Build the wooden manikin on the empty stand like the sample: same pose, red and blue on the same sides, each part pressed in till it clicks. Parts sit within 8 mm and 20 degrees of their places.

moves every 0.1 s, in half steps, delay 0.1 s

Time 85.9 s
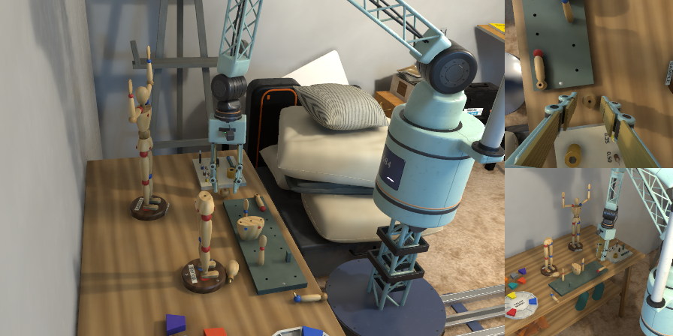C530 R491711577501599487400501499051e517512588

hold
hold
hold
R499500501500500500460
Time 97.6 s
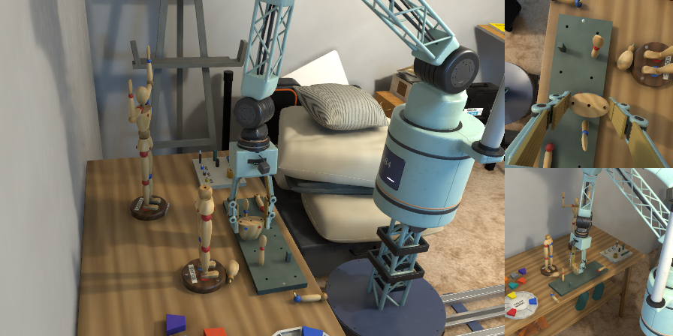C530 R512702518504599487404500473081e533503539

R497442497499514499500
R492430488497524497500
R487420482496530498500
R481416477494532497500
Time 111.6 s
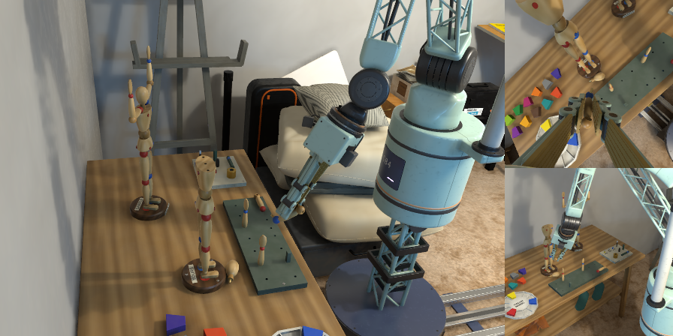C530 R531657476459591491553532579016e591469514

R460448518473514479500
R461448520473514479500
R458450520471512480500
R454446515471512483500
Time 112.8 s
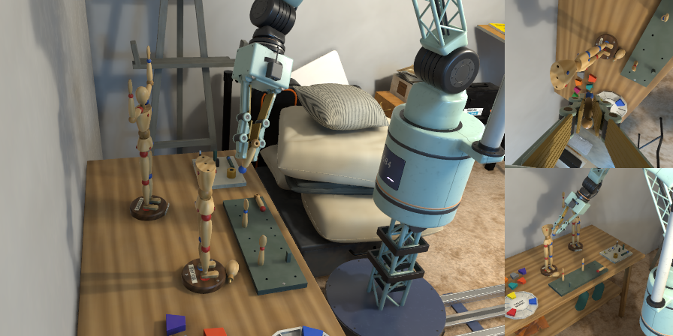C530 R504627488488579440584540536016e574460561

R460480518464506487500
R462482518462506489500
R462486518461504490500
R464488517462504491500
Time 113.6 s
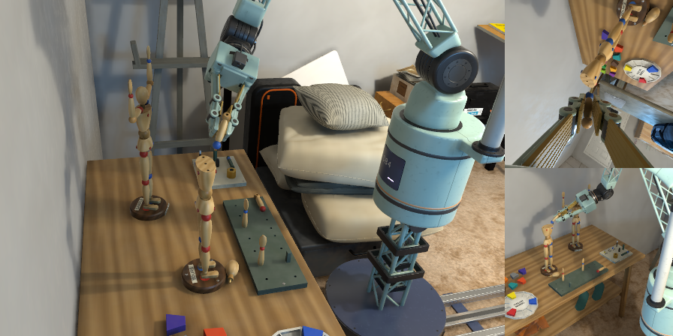C530 R488618496492540409592537508016e546478578

R477514510462504491500
R480520508462504491500
R487526504468502492500
R493528501475502493500
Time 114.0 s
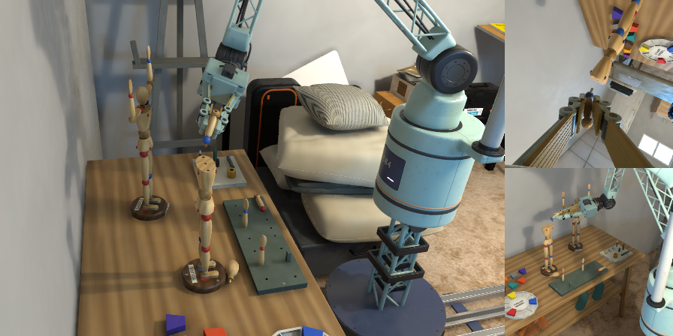C530 R482619499491516402595532497016e530495584

R500524500485502495500
R501514499492502497500
R503506497499500499500
hold
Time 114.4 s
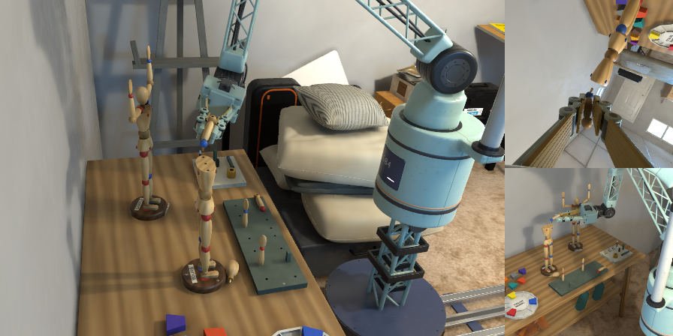C530 R481623499490503401596528491016e520507585

hold
R500500500
hold
R499504499499500496500
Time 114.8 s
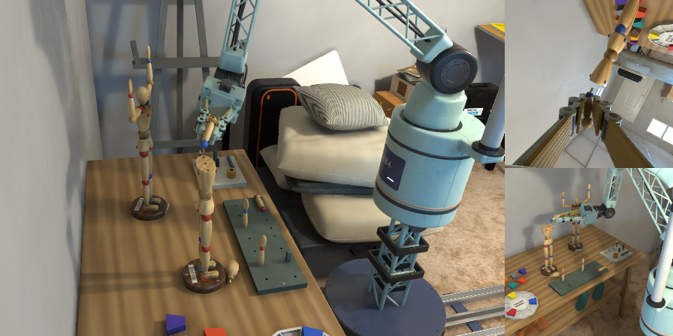C530 R481623499491503401596528492016e520506584

R499510499499500493500
R499516499499500493500
R499518499499500496500
R499518499
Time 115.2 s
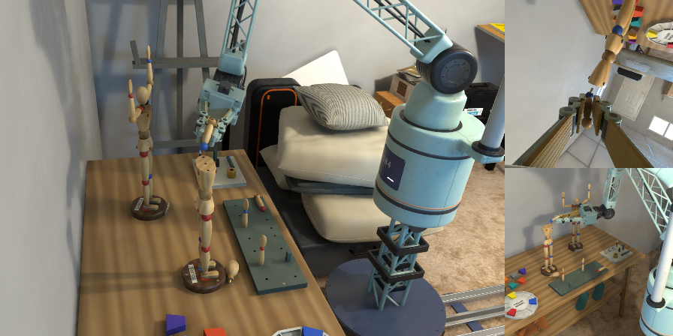C530 R481625499491503400597524492016e519508584

R500514500
R500514500
R500512500501500499500
R500508500
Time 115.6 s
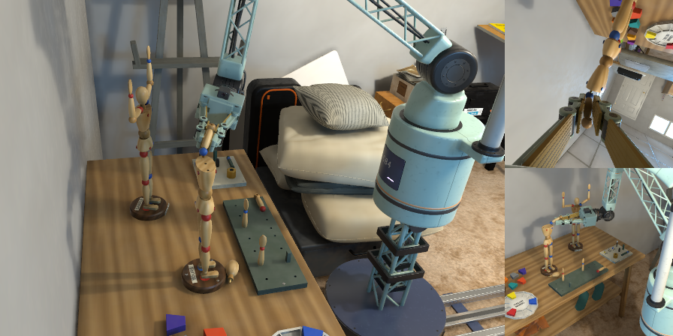C530 R481628499491503400597523492016e517512584

hold
hold
hold
R500500500500500500516
hold
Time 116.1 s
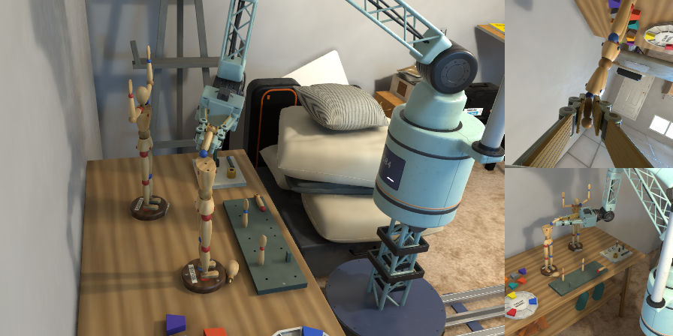C530 R481629499491503400597523492016e517512584

hold
hold
hold
hold
R501496507
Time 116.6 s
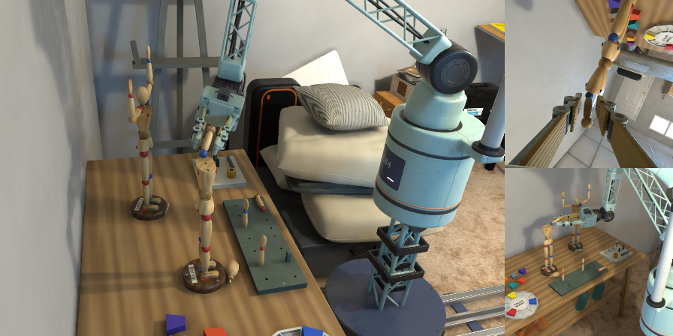C530 R481629499491503400597523492033e517512584

R503488519
R507476534
R512468546
R515466549
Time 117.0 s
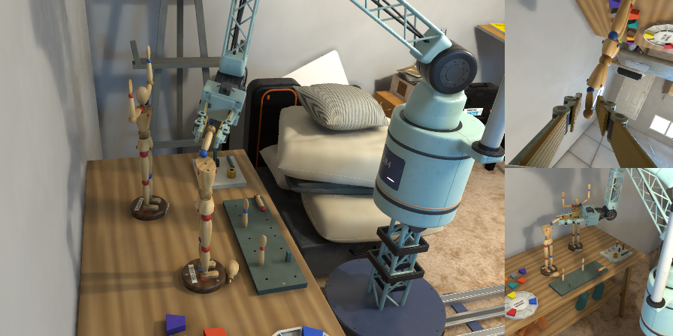C530 R482626504490503401597523491033e518510587

R512466549
R510476534
R504488516
hold
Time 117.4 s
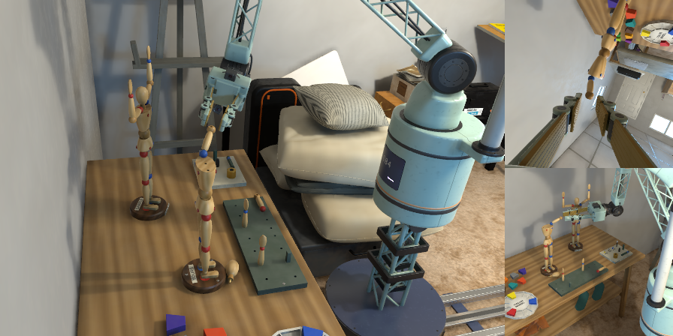C530 R484620513490503401597523491033e523503595

hold
hold
R504498502503496506503
R506496503505492512500
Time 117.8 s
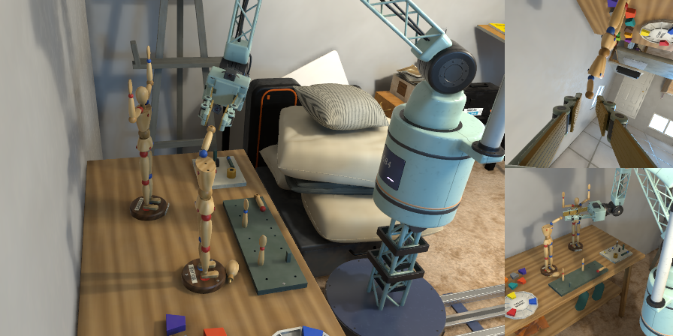C530 R484620513491503400597523492033e523503595

R515488505511488517500
R525482507515484522500
R538474511516482526500
R542472513516480526500
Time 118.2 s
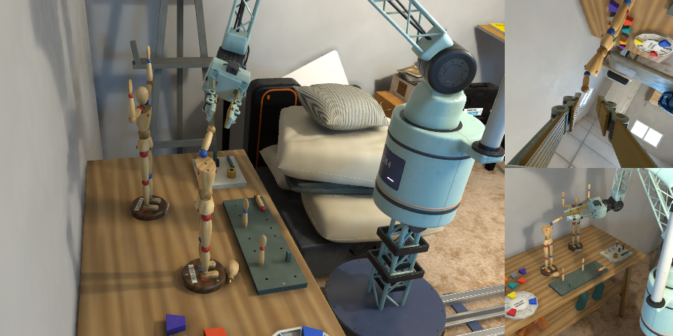C530 R489617514500510401593537504036e527498596

R546468512516480526500
R545466510517478528500
R542466510517478528500
R541470509516478526500
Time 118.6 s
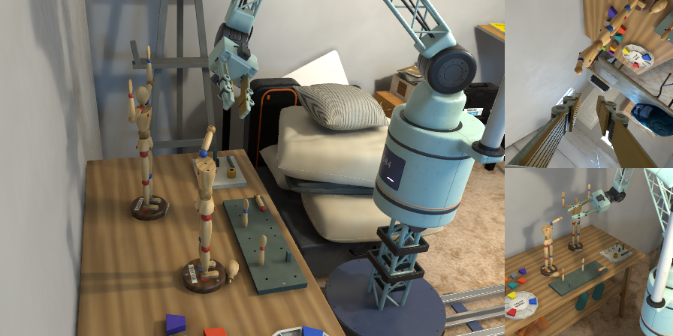C530 R498610517510523403581554522036e538485596

R539472507516478526500
R535472506516478526500
R531474504516478526500
R527478503513476526500
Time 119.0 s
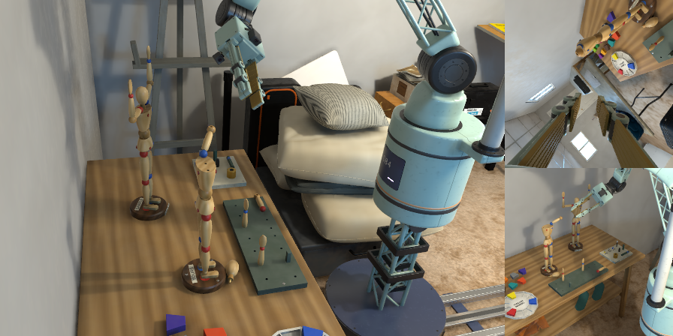C530 R506604518518537409564566539036e551473594

R525480501513476526500
R521482499513476526500
R517482498513476526500
R513486496513476526500
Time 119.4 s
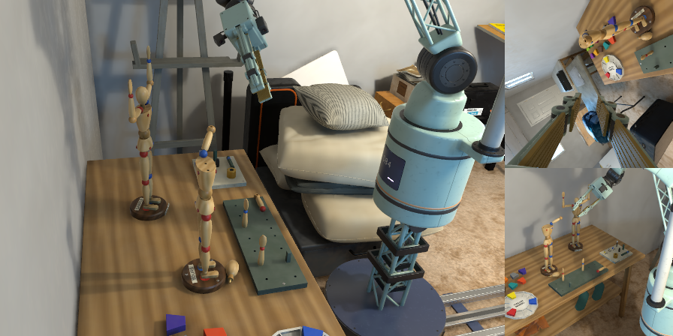C530 R512599519524550417542572555036e562465590

R512488495513476526500
R510488493512476525500
R503492492512476525500
R499494490512476525500
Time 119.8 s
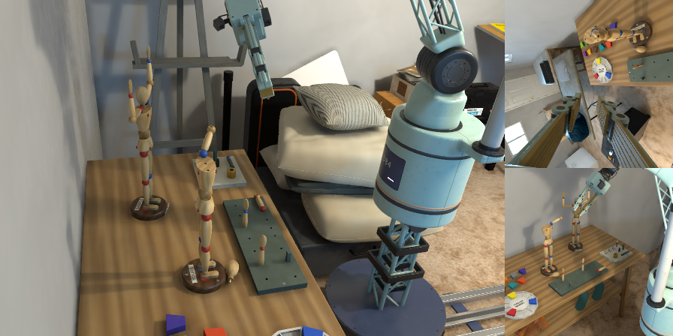C530 R514597518527562427516572567036e571459585

R496496487512476525500
R493498487512476525500
R489500485512474525500
R487500482512474525500
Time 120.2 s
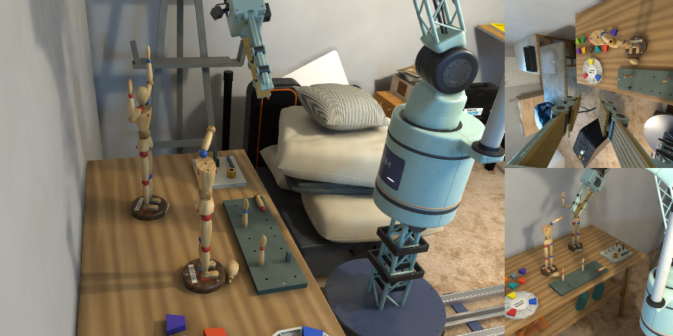C530 R513596515528573438490567574036e576456580

R482504481510474523500
R481506479510474523500
R477508478510474523500
R473510476509474524500
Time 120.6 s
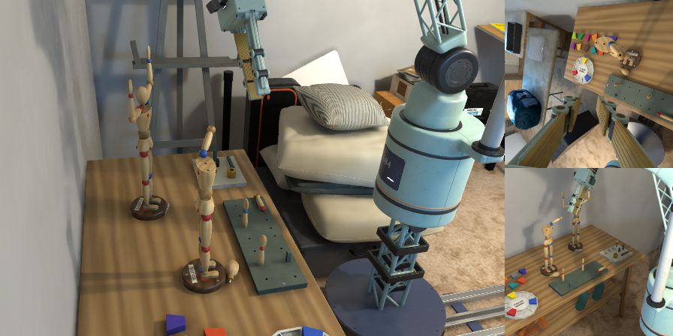C530 R509597511526582450463557574036e578456574

R471512475509474524500
R467514473510474523500
R466516472510474523500
R460518471510472523500
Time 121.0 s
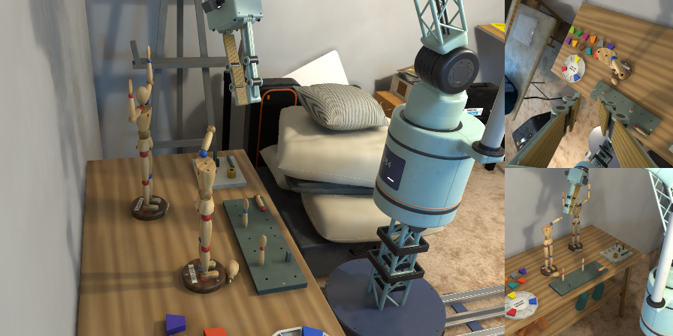C530 R502600505521590461440543567036e578457567

R460518471509472522500
R457520469509472522500
R456522467509472524500
R456524467509472524500
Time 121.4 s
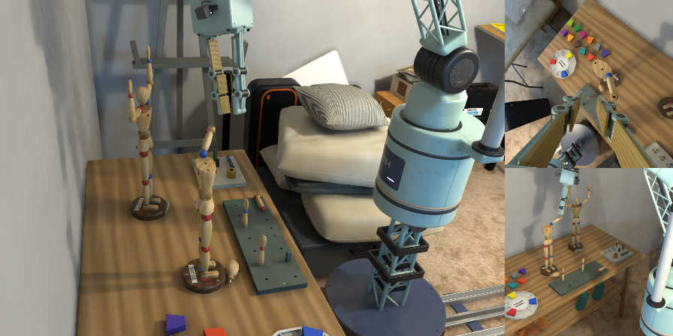C530 R493604499515595471421528554036e574460560

R457526469509472522500
R457526471510472520500
R464526473510472520500
R468524477509474519500
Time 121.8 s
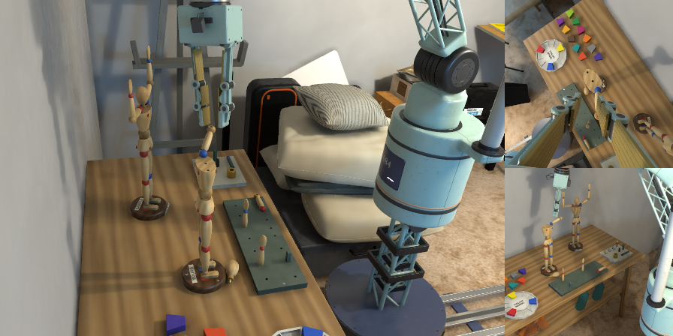C530 R484609492506598481408513536036e570465552

R481518488508478517500
R489514494507484513500
hold
hold
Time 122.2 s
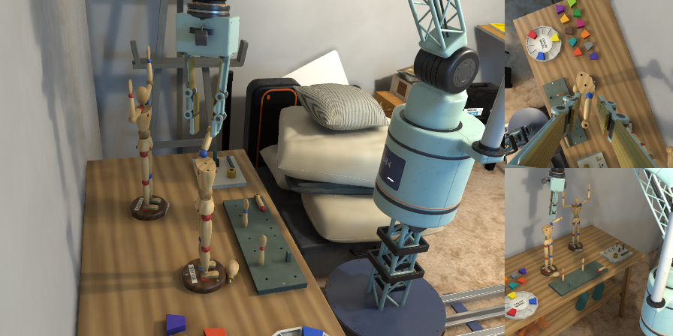C530 R480613489499599487402502522036e570467546

R501500501
hold
R500504500
R499518499
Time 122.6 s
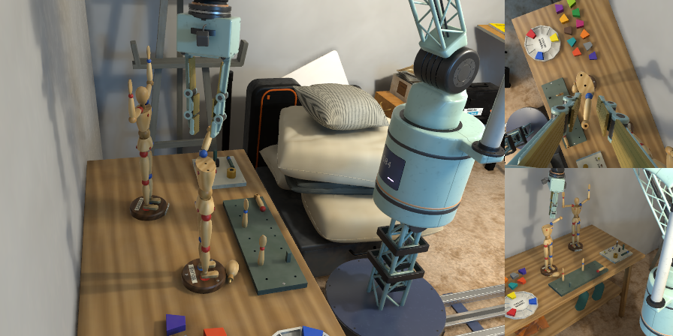C530 R480613489498599487403501522036e570467546

R500534497
R500546494
R500548494
R500544494
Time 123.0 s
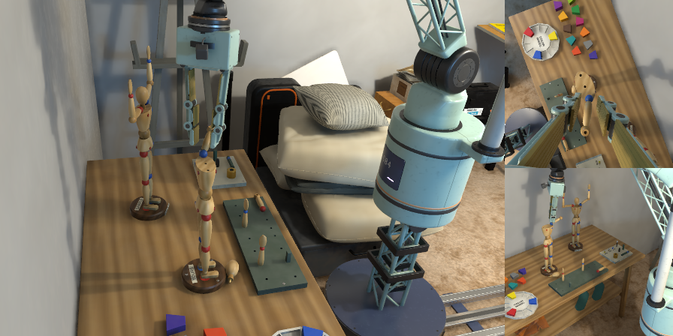C530 R480621488499599487403501522036e567469544

R499536496
R501520499
R500506500
hold
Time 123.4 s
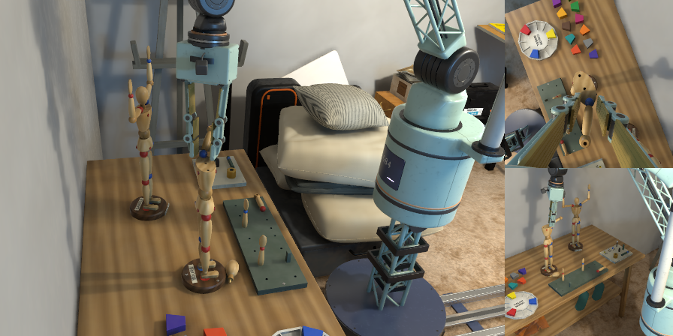C530 R480627488498599487403501522036e564472542

hold
R500500500500500500464
hold
hold
hold
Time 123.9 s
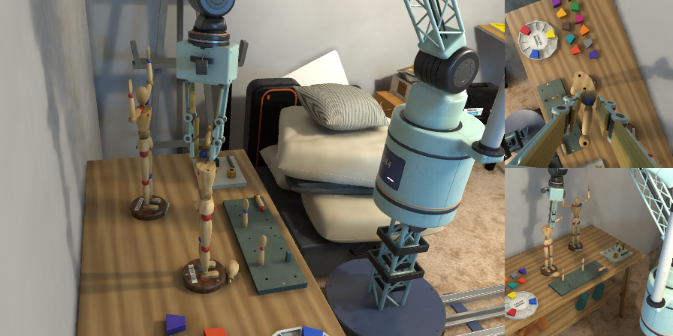C530 R480627488498599487403501523029e564472542

hold
hold
hold
hold
R500484500
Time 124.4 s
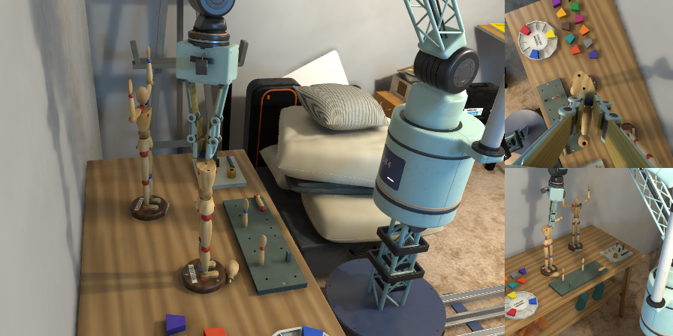C530 R480627488498599487403501523017e564472542

R500468500500498500500
R501462501500492500500
R500470500500486503500
R500480500501478501500
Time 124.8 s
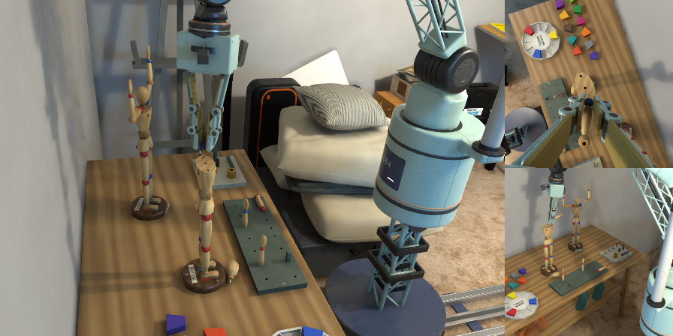C530 R480621488498599487402501519017e567470544

R500484500501470501500
R499492501500466500500
R499496501500466500500
R499502501500468500500
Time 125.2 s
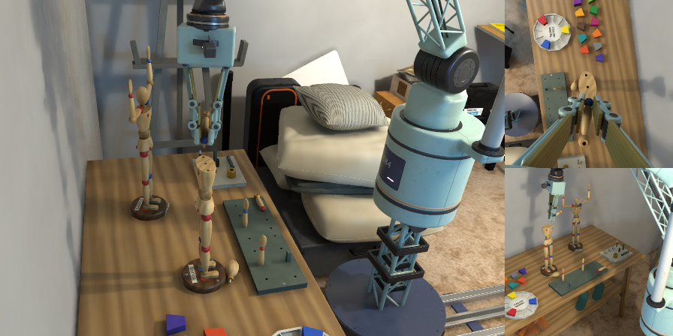C530 R480618488500599487400499496017e567469544

R499508501501470499500
R499512501501476499500
R500512500500484497500
R500508500499492499500
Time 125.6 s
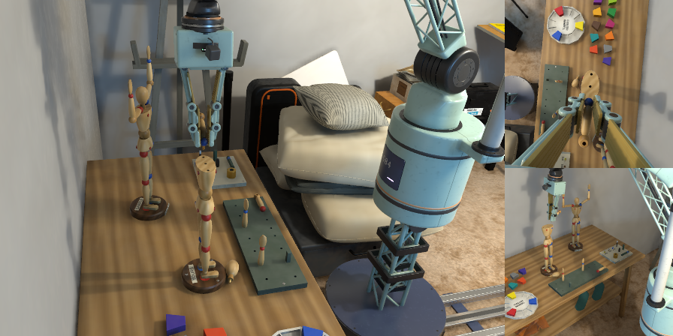C530 R479620488503599488403500476017e565471544

hold
hold
hold
R500506497503500500500
R500514497504500499500
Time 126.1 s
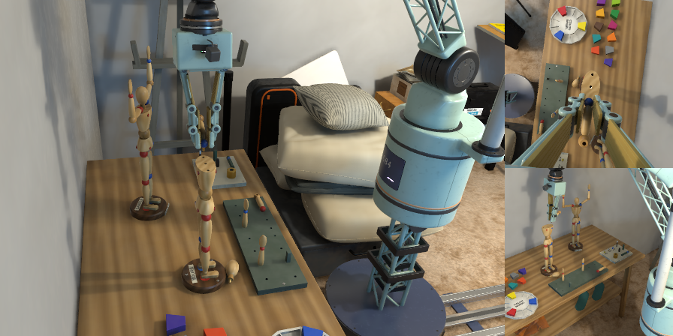C530 R479621488504599487404501473017e564472544

R499520496
R499518499
R500516500
R501516501
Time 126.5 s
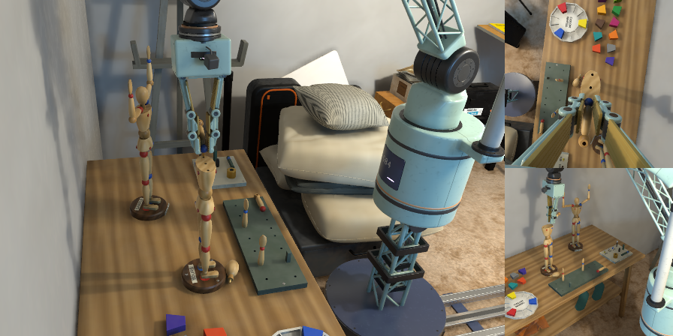C530 R479624487505599489404502473017e562474542

R500516500
R500516500
R500516500
R500518500
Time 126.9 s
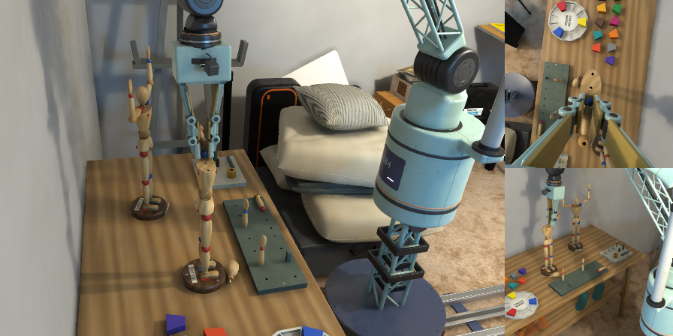C530 R479627487505599489404502473017e561475541

R501522499
R501526499
hold
hold
